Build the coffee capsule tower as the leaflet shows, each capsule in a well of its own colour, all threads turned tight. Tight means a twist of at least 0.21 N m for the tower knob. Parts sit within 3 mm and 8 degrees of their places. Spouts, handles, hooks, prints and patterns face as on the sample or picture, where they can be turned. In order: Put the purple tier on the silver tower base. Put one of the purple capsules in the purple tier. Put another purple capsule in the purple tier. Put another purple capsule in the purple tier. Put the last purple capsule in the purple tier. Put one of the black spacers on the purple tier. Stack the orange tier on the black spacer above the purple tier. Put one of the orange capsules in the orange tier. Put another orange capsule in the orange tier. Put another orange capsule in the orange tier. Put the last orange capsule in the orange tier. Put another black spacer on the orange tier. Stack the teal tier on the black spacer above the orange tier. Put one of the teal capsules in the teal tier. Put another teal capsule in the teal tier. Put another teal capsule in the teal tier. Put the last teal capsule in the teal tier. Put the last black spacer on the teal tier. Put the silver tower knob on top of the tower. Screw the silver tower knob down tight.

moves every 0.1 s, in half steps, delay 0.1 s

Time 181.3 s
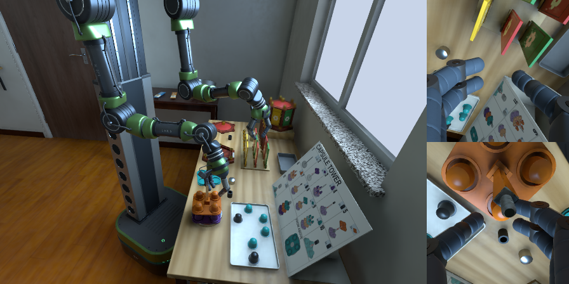C532 R504650412497600502429497570031t500476646i512524647m488524647e409592447 L554629482503599488597501526030t500524646i512477646m488477647e469592536

R572498487503518509500
R580510524496520512500
R566526567487522513500
R545542597480522511500
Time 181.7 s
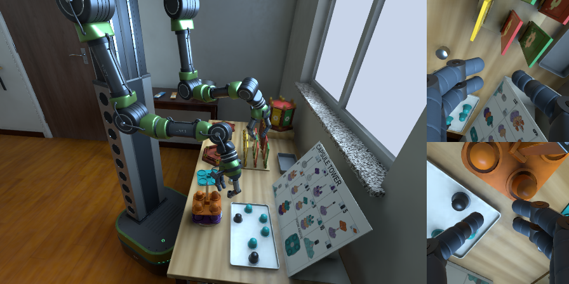C532 R515650411492600504437492577031t500476646i512524647m488524647e422590443 L554629482502599488597501526030t500524646i512477646m488477647e469592536

R524554606478522509500
R514558601477520507500
R509552573485514505500
R504542543491508503500
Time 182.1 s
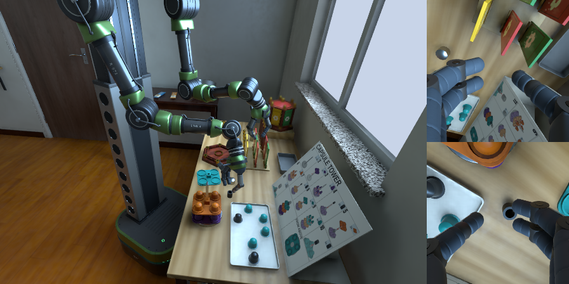C532 R519659427486599493447498585031t500476646i512524647m488524647e432588447 L554629482503599488597501526030t500524646i512477646m488477647e469592536

R502526518
hold
hold
R496500501
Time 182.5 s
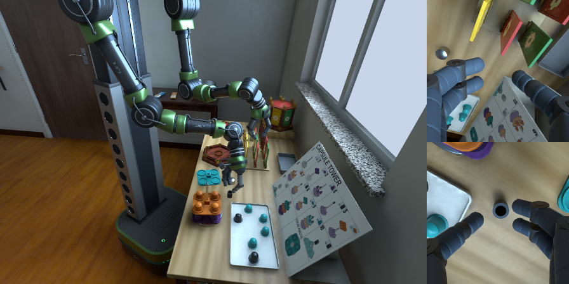C532 R520663431485598491449500586031t500476646i512524647m488524647e436586449 L554629482502599488597501526030t500524646i512477646m488477647e469592536

hold
hold
R498510501
R498522501
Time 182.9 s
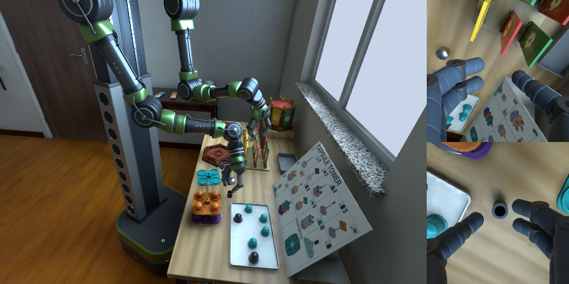C532 R520663431485598491449500586031t500476646i512524647m488524647e435586449 L554629482502599488597501526030t500524646i512477646m488477647e469592536

R501536502
R499546503
R501544502500500500500
R498536501
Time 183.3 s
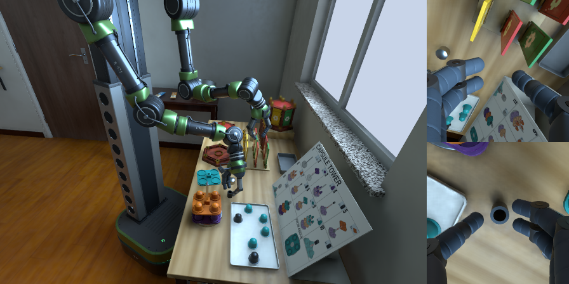C532 R520670431485598491449500586031t500476646i512524647m488524647e437586449 L554629482502599488597501526030t500524646i512477646m488477647e469592536

hold
R498510501
hold
hold
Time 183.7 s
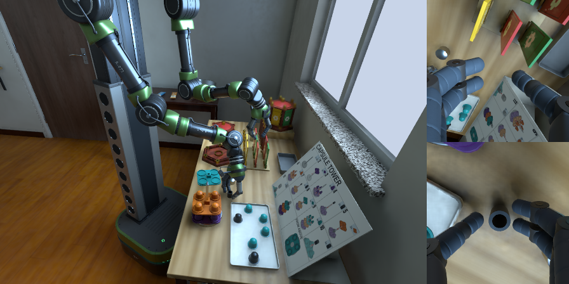C532 R520673431485598491449500586031t500476646i512524647m488524647e440585449 L554629482502599488597501526030t500524646i512477646m488477647e469592536

hold
Rt500505500i500495500m500496500
Ri500494500m500495500
Rt500505500i500494500m500495500
Rt500505500i500494500m500495500
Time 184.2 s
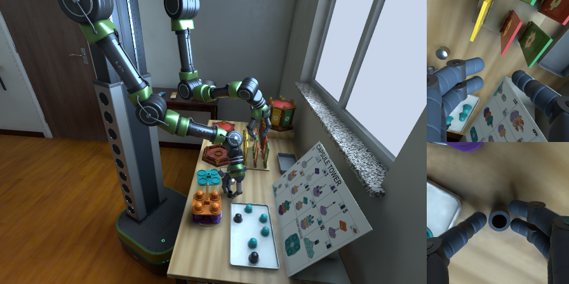C532 R520674431485598491449500586023t500480646i512519647m488520647e440585449 L554629482502599488597501526030t500524646i512477646m488477647e469592536

Rt500505500i500494500m500495500
Rt500505500i500494500m500495500
Rt500501500i500498499m500499500
Rt500504498i500496498m500497499
R497496499t500506497i500495497m500496498
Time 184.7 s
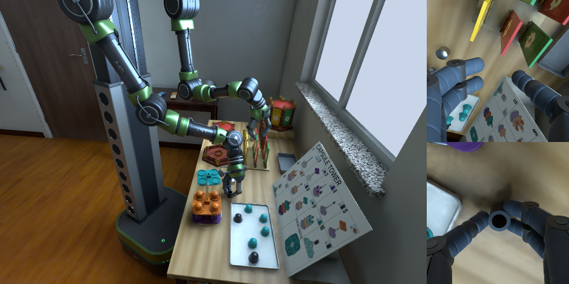C532 R520673431485598491449500586016t500483646i512515648m488516647e440585449 L554629482502599488597501526030t500524646i512477646m488477647e469592536

R497486499t500507497i500495498m500495498
R497470497t500506498
R495446485500498500500
R489422468502496499500
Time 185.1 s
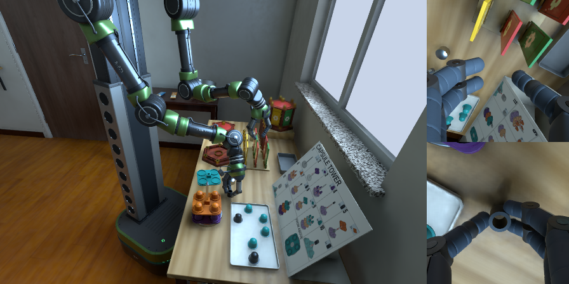C532 R520672431485598491449500586014t500484645i512515647m488516647e439585449 L554629482502599488597501526030t500524646i512477646m488477647e469592536

R481406443503492501500
R475398424503490501500
R471396413503488501500
R469396407503488501500
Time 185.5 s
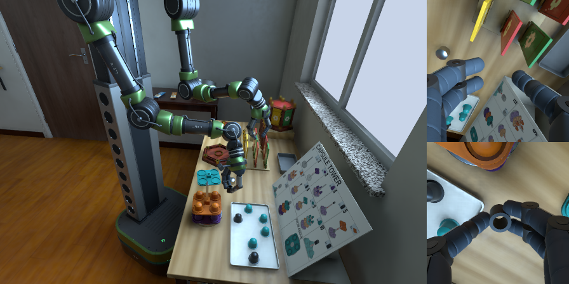C532 R518658423485599492446499584014t500484645i512514647m488516647e432588447 L554629482502599488597501526030t500524646i512477646m488477647e469592536

R469394407503488501500
R464396409503488501500
R444404419503486501500
R421414438500484500500
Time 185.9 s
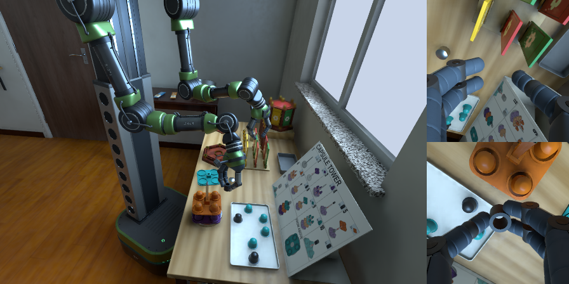C532 R513641408485599493440497580014t500484645i512514647m488516647e426589444 L554629482502599488597501526030t500524646i512477646m488477647e469592536

R410426477497484499500
R413438512493486498500
R434462530493490498500
R456486531496492499500
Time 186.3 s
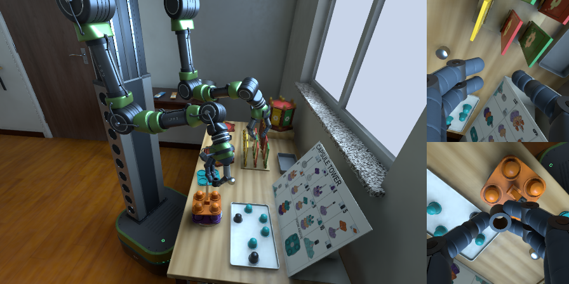C532 R501628402487599491433498575014t500484645i512514647m488516647e415591444 L554629482502599488597501526030t500524646i512477646m488477647e469592536

R477500520498496501500
hold
hold
hold
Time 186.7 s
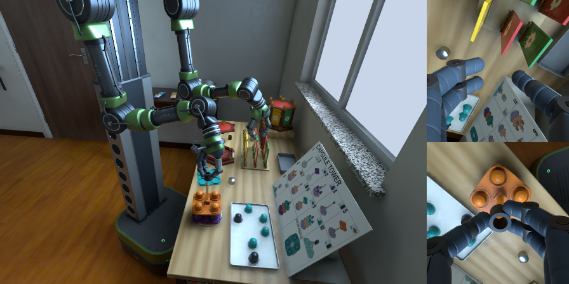C532 R495626405487599488431500572014t500484645i512514647m488516647e409592447 L554629482502599488597501526030t500524646i512477646m488477647e469592536

hold
hold
R499500503504500499500
R499504503508500498500
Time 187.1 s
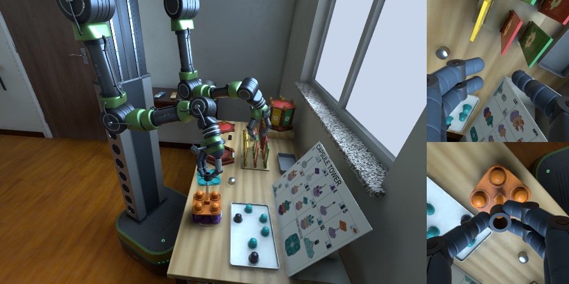C532 R495626405487599488431500573014t500484645i512514647m488516647e409592447 L554629482503599488597501526030t500524646i512477646m488477647e469592536

R500508500513500494500
R500512500516500492500
R498518501515500493500
R496524501
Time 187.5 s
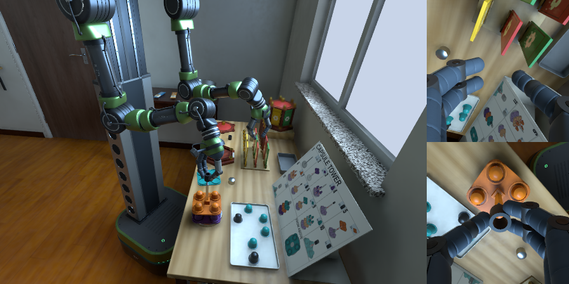C532 R495628406490599494431497572014t500484645i512514647m488516647e409592446 L554629482502599488597501526030t500524646i512477646m488477647e469592536

R498528501
R498530501
R498532501
R498536501
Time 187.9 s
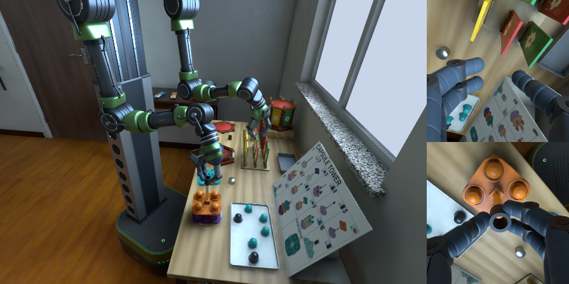C532 R495632406491600498431495572014t500484645i512514647m488516647e407592447 L554629482503599488597501526030t500524646i512477646m488477647e469592536

R498550501
R498566501
R499576503
R499576503t500505499i500497499m500495498
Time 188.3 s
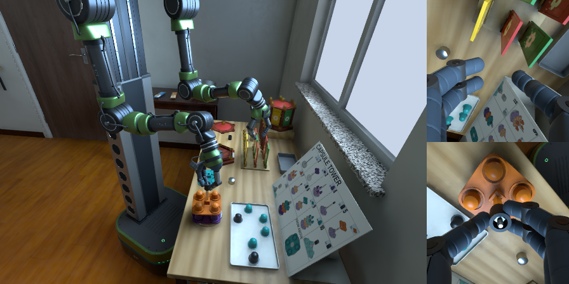C532 R495640406491600498431495572014t500484645i512514647m488516647e406592447 L554629482503599488597501526030t500524646i512477646m488477647e469592536

R499560503t500504499
R499542503i500497500m500496499
R499522503
hold
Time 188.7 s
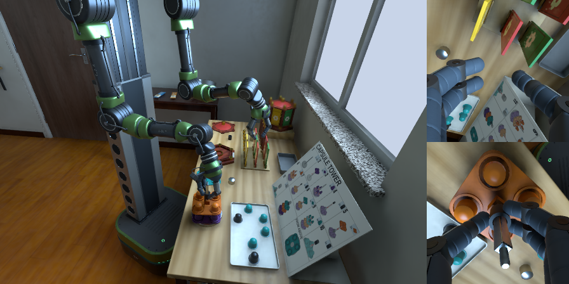C532 R495651406491600498431495572014t500484645i512514647m488516646e406592447 L554629482503599488597501526030t500524646i512477646m488477647e469592536

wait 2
Rt500503499i500498499m500497499
Rt500501500i500499500m500499500
Rt500499500i500501500m500501500
Rt500498500i500502500m500502500
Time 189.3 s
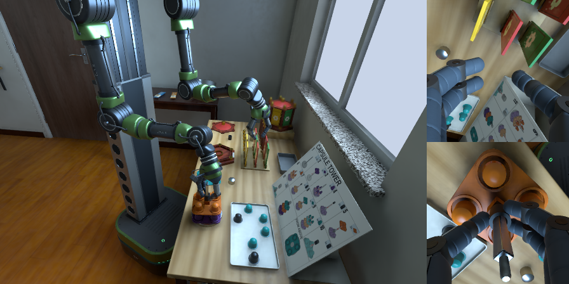C532 R495652406491600498431495572015t500483646i512515647m488516647e406592447 L554629482503599488597501526030t500524646i512477646m488477647e469592536

Rt500497500i500504500m500504500
Rt500496500i500505500m500505500
Rt500493500i500508500m500505500
Rt500495500
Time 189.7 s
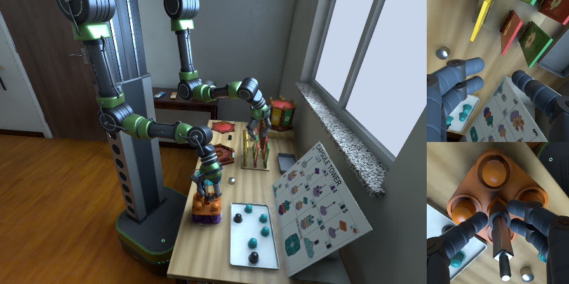C532 R495652406491600498431495572023t500479646i512519648m488520647e406592447 L554629482502599488597501526030t500524646i512477646m488477647e469592536

Ri500503499
hold
R498498501
R498488501
R499476503502502499500
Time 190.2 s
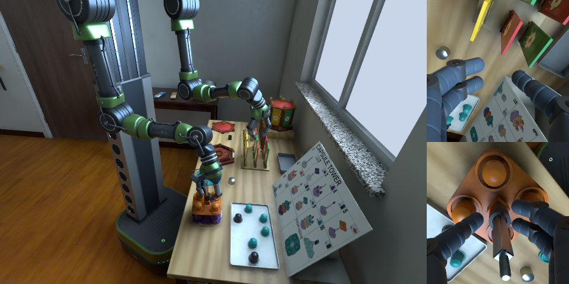C532 R495652406491600498431495572031t500475646i512523647m488523647e406592447 L554629482503599488597501526030t500524646i512477646m488477647e469592536

R502466514505508496500
R506466530509514495500
R510480549512524492500
R509496566517532488500
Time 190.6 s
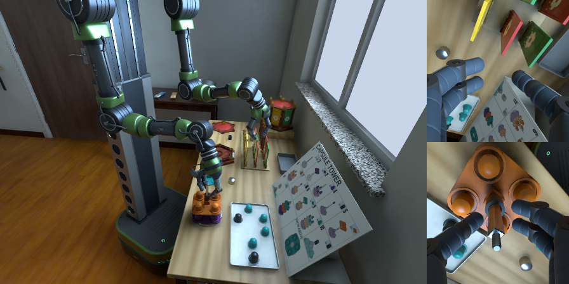C532 R496647409493600502435494575031t500475646i512523647m488523647e406592447 L554629482503599488597501526030t500524646i512477646m488477647e469592536

R506508576518538486500
R503512579518540484500
R498514578517542482500
R495514580517542480500
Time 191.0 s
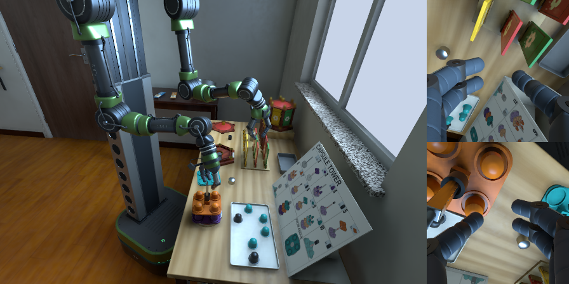C532 R498648421503599512451491587031t500475646i512523647m488523647e403592448 L554629482502599488597501526030t500524646i512477646m488477647e469592536

R492516578517542480500
R493518580516542478500
R494518578514542479500
R494520578513542477500
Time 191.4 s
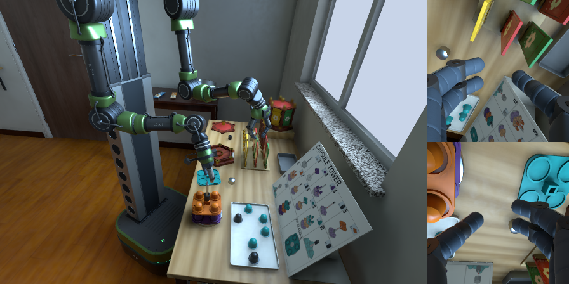C532 R497651434518597518472488595031t500475646i512523647m488523647e397592449 L554629482503599488597501526030t500524646i512477646m488477647e469592536

R496520577511542477500
R494522578511542477500
R494520578509542476500
R492520578507540477500
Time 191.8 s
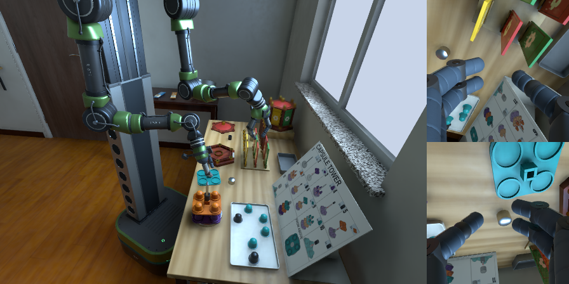C532 R497654447535592518493484598031t500475646i512523647m488523647e391592447 L554629482503599488597501526030t500524646i512477646m488477647e469592536

R495522573505538477500
R497524566506536479500
R497528549503528484500
R498526532503518489500
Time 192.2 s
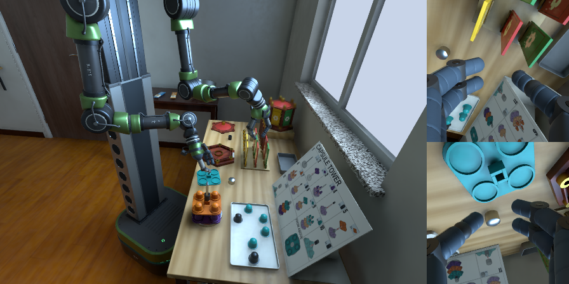C532 R496658459549587511512481597031t500475646i512523647m488523647e390591445 L554629482503599488597501526030t500524646i512477646m488477647e469592536

R497520516
hold
hold
hold
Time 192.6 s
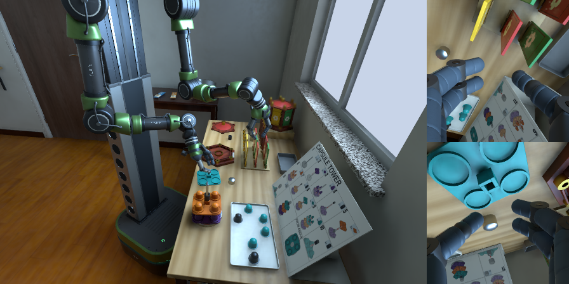C532 R496661461552585509517480596031t500475646i512523647m488523647e391591444 L554629482502599488597501526030t500524646i512477646m488477647e469592536

hold
R498498501
Re500508500 L498498501e501508497
Re497518499 Le503518497
Re496530499 L498496501e507530496
Re495538497 Le508538493
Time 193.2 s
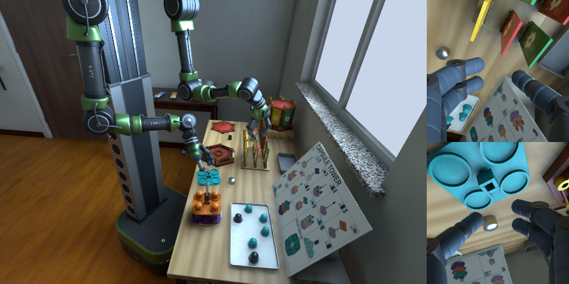C532 R496662461552585509517479596031t500475646i512523647m488523647e391592444 L554629482503599488597501526030t500524646i512477646m488477647e469593536

Re495544497 Le510544492
Re495548497 L500498500e511546490
Re496546499 Le513546489
Re497544499 Le511542490
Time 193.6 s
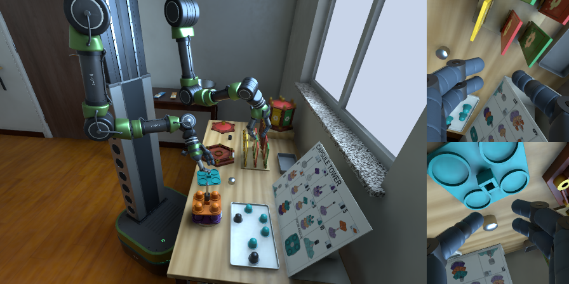C532 R496661461552585509517479596031t500475646i512523647m488523647e390599443 L554629482503599488597501526030t500524646i512477646m488477647e471599535

R498500501e498536501 L498498501e510534492
Re500526500 L496500501500498500500e506526494
L498500501
hold
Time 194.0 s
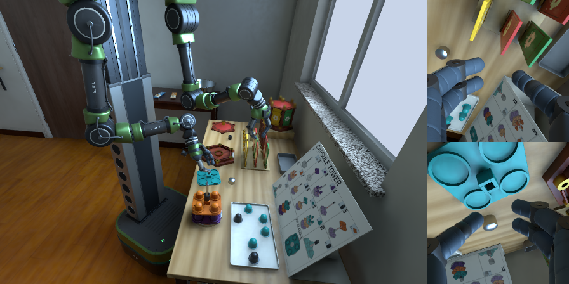C532 R496661461552585509517479596031t500475646i512523647m488523647e389605443 L554629482503599488596501526030t500524646i512477646m488477647e473606533

hold
hold
R498512501
R498526501
R496544501
